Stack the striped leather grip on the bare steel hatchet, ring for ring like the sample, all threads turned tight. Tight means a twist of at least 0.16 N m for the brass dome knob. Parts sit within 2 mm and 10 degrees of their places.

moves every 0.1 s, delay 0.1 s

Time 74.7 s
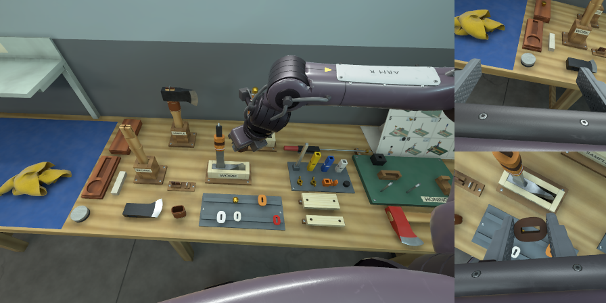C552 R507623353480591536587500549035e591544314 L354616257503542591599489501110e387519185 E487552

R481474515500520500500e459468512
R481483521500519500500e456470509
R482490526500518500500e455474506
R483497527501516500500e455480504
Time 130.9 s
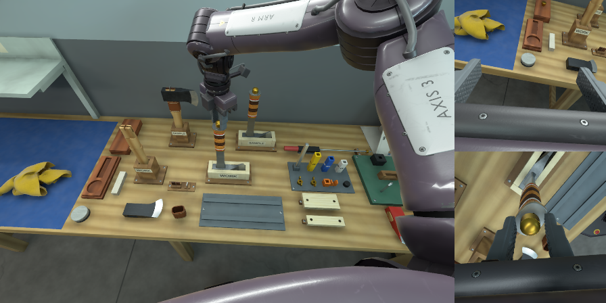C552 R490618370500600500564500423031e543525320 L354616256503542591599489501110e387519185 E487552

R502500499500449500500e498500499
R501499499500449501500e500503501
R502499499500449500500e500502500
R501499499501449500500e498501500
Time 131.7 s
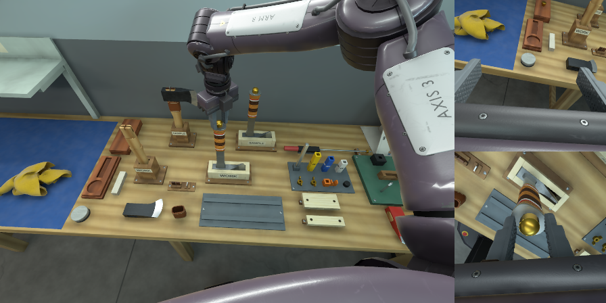C552 R490618370500600500571500571031e544525320 L354616256503542591599489501110e388519185 E487552

R502499499500449500500e499503501
R502499499500449500500e498503501
R501499499500449501500e497500500
R501500499500449500500e497502500
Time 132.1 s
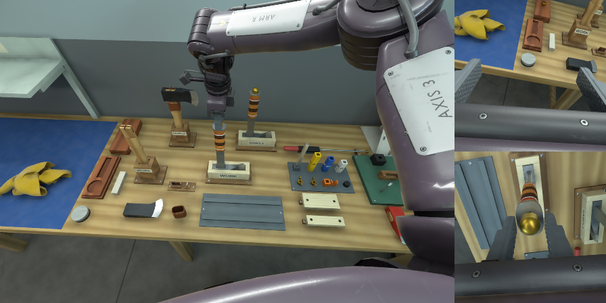C552 R491618370500600500500500600031e544525320 L354616256503542591599489501110e388519185 E487552

R501499499500449500500
R501499498499448500500
R502499499500450500500
R502500499500467500500
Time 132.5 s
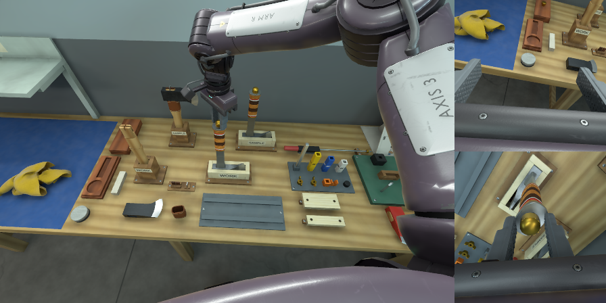C552 R490617370500600500429500570031e542522319 L354616256503542591599489501110e388519185 E487552

R502499499500487500500
hold
R501499499500500500485
hold
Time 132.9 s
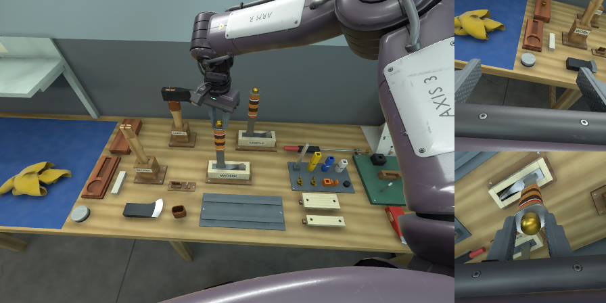C552 R491617370500600500411500546031e542520318 L354616256503542591599489501110e388519185 E487552

hold
hold
R502500499
hold
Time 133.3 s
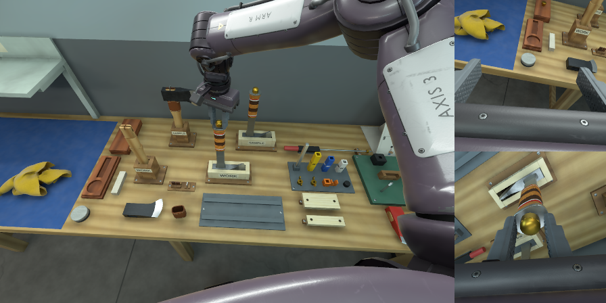C552 R491617370500600500411500546030e541520318 L354616256503542591599489501110e388519185 E487552

hold
hold
R502500499500522500500
R502500499500544500500
R502500499500551501500
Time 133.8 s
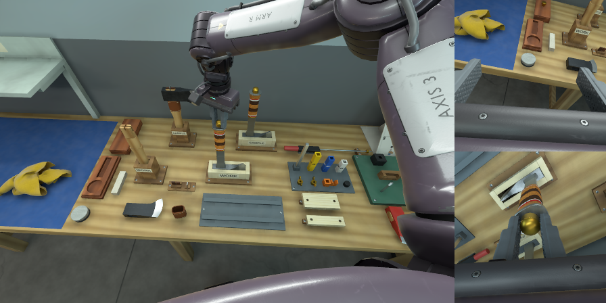C552 R491617370500600500418500558021e542521318 L354616256504542591599489501110e388519185 E487552

R502500499501551500500
R502500499500551500500
R502500499500551500500
R502500499500551500500
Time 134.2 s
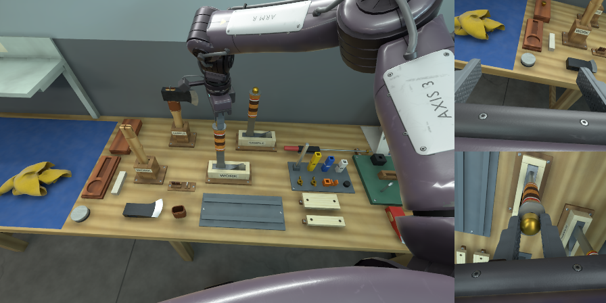C552 R491617370500600500473500596021e545527321 L354616256504542591599489501110e388519185 E487552

R502500499500551500500e499506502
R502500499500551500500
R502500499500551500500e497503501
R502500499500552500500e496499499
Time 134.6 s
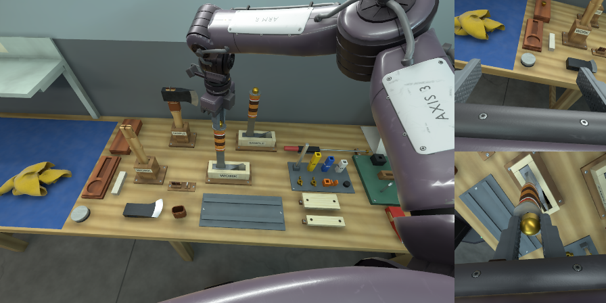C552 R491618370500600500557500582021e546531322 L354616256504542591599489501110e388519185 E487552

R502500499500551500500
R502500499500551500500e496501500
R502500499500552500500
R502500499500551499500e495501500
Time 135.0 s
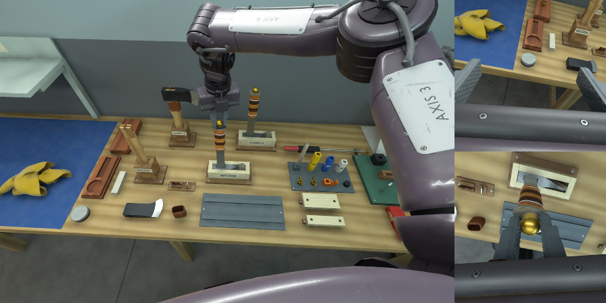C552 R491617370500600500599500517021e546530322 L354616256503542591599489501110e388519185 E487552

R502500499500551500500e494497499
R502500499500551500500e496498499
R502500499500551500500e495503501
R502500499500551499500e495502500
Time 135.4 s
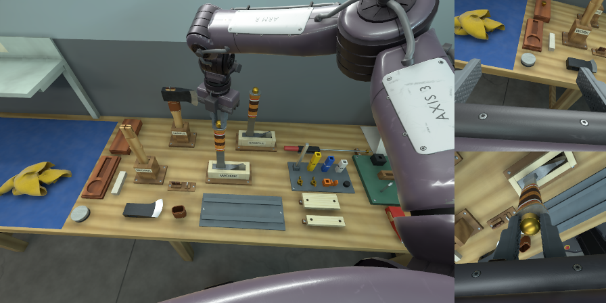C552 R491618370500600500582500443021e546530322 L354616256504542591599489501110e388519185 E487552

R502500499500551500500e496501500
R502500499500551500500e496501500
R502500499500551500500e495500500
R502500499500551500500e496501500
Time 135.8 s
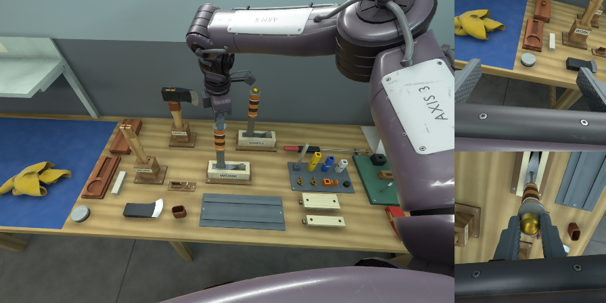C552 R491618370500600500527500404021e546530322 L354616256503542591599489501110e388519185 E487552

R502500499500551500500e496501500
R502500499500552500500e496501500
R502500499500552500500e497502500
R502500499500551500500e497502500
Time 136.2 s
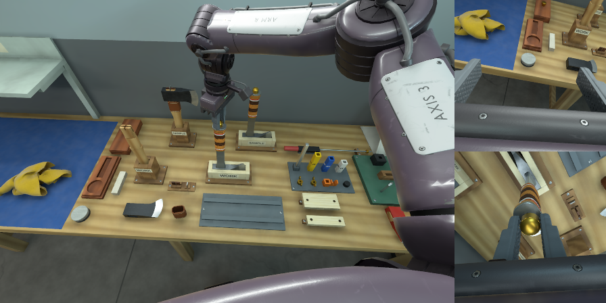C552 R491618370500600500442500418021e545530322 L354616256504542591599489501110e388519185 E487552

R502500499500547500510e496503501
R502500499500529500500
R502500499500510500500
hold
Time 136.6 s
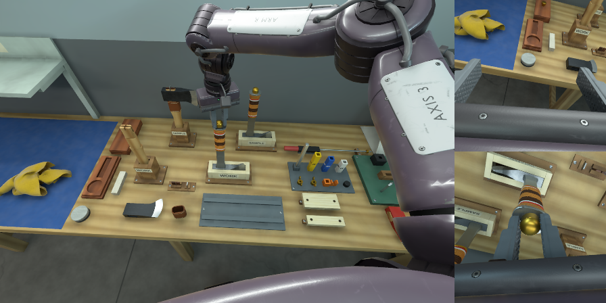C552 R491618370500600500405500469021e546531322 L354616256504542591599489501110e388519185 E487552

hold
hold
R501500499500496500500
R501499499500478500500
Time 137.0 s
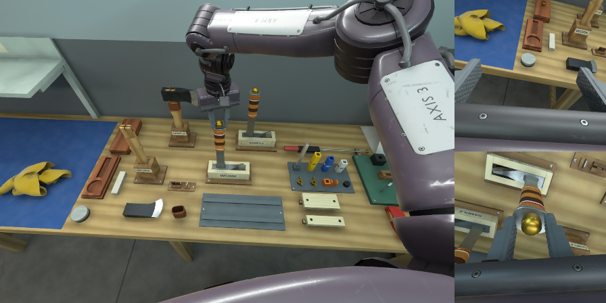C552 R491618370500600500405500470031e545531322 L354616256503542591599489501110e388519185 E487552

R501499499500459500500e494490496
R501499498500451501500
R501499498500449501500
R502499499500449500500
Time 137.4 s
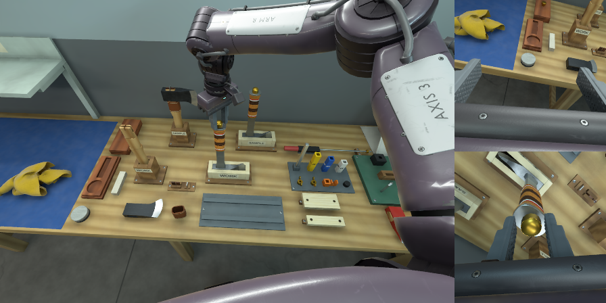C552 R491618370500600500432500427031e545527321 L354616256504542591599489501110e388519185 E487552

R502499500500449500500e494496498
R501499500500449500500e495501500
R501500499500449500500e498504501
R501500498500449500500
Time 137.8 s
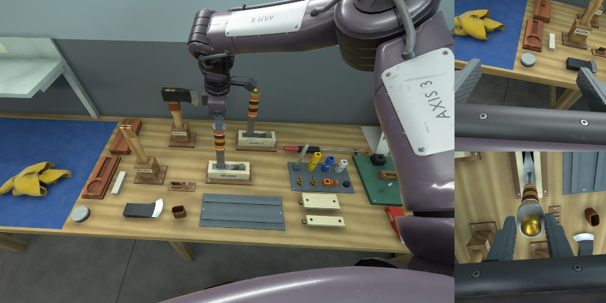C552 R491618370500600500504500400031e543525320 L354616256503542591599489501110e388519185 E487552

R502499499500449500500e498499499
R501499499500449501500e499501500
R501500499500449501500e499502501
R501499499500449500500e498501500
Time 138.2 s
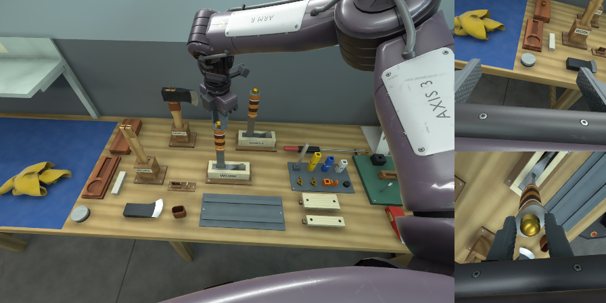C552 R491618370500600500573500432031e543525320 L354616256503542591599489501110e388519185 E487552

R501499499500449500500e498502500
R501500499500449500500e499503500
R502499499501449500500e500501500
R502499499500449500500
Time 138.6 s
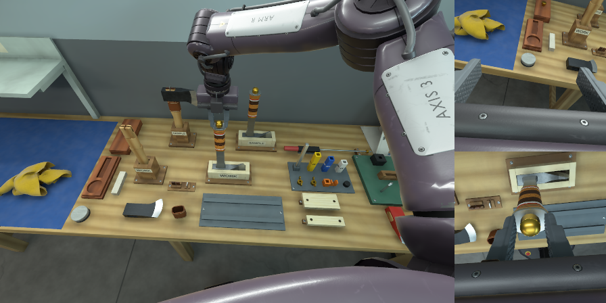C552 R491618370500600500600500504031e544525320 L354616256503542591599489501110e388519185 E487552

R502499499500449500500e497500500
R501499499500449501500e498504502
R501500499500449500500e499502500
R501500499500449500500e497501500
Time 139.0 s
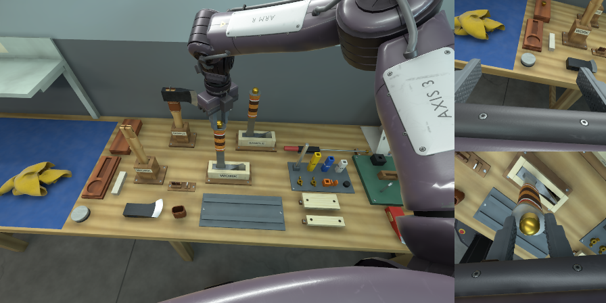C552 R491618370500600500568500573031e544525320 L354616256503542591599489501110e388519185 E487552

R501499499500449500500e497503501
R501499499500448500500e498504501
R502500499500448500500
R502499499500449500500e497500500
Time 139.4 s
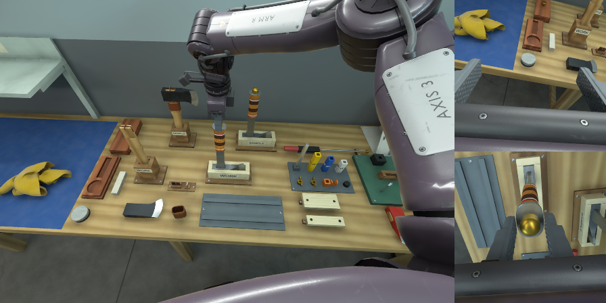C552 R490618370500600500506500600031e544526320 L354616256503542591599489501110e388519185 E487552

R501499498500449500500
R502500499500449500500
R501499499500453500500
R501499499499471500500
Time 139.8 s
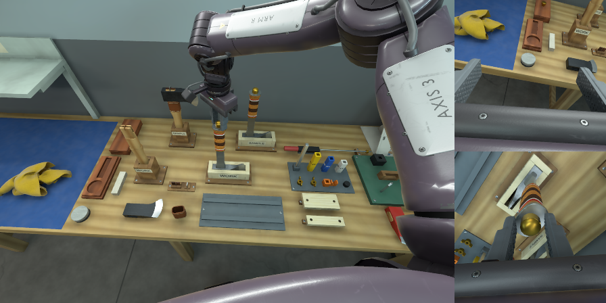C552 R491618370500600500433500575031e543523319 L354616256504542591599489501110e387519185 E487552

R502499499500490500500
R502499499
R502500499500501501485
hold
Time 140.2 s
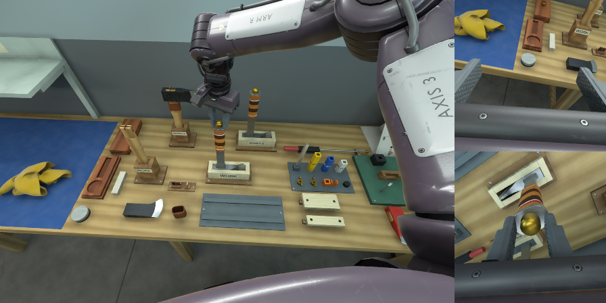C552 R491618370500600500411500546031e542521318 L354617256504542591599489501110e388519185 E487552

R501499499500500500500
hold
hold
hold
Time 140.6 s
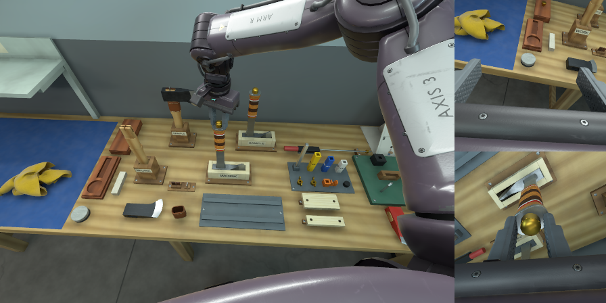C552 R491618370500600500411500546029e542521318 L354616256503542591599489501110e387519185 E487552

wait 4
R502499499
hold
hold
R502499499500522500500
R502499499500544500500
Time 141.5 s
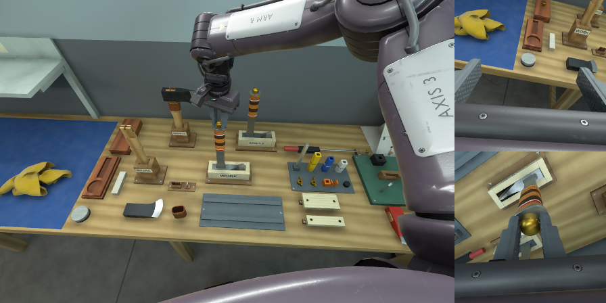C552 R491618370500600500411500546021e542521318 L354616256504542591599489501110e388519185 E487552

R502499499500551500500
R502499499500551500500
R502499499500551500500
R502499499500551500500
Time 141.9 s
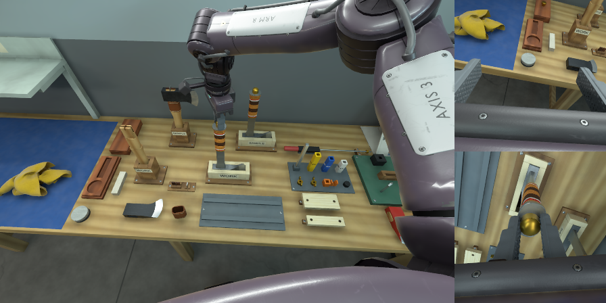C552 R491618370500600500473500596021e544526320 L354616256504542591599489501110e388519185 E487552

R502499499500551500500
R502499499501551500500e500505501
R502499499501551500500
R502499499500551500500e497502500
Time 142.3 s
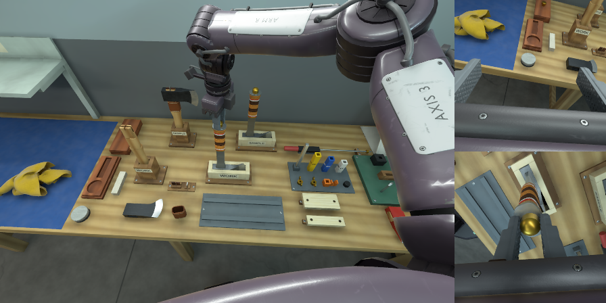C552 R491618370500600500541500591021e546530322 L354616256503542591599489501110e388519185 E487552

R502499499500551500500e496498499
R502499499500551500500e496498499
R502499499500551500500e497499499
R502499499500551500500e497499499
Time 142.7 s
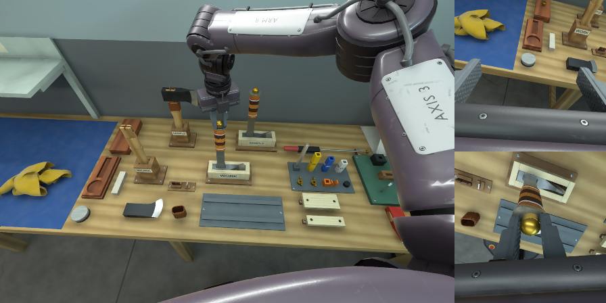C552 R491618370500600500596500527021e546530322 L354616256504542591599489501110e388519185 E487552

R502499499500551500500
R502499499500551500500e497502500
R502499499500551500500e496501500
R502499498500551500500e496500500
